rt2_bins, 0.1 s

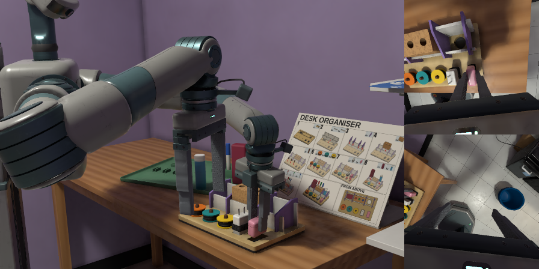R 349 -481 971, 0 0 -100, -63 -78 0, 128. L 551 -191 781, 1 17 -98, 45 -88 -15, 25. Base. Camera 158 -1353 1269, 21 96 -20, 97 -22 -4

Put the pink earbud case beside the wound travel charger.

0 128 128 128 128 128 128 0 128 128 127 128 128 128 227 128 128 128
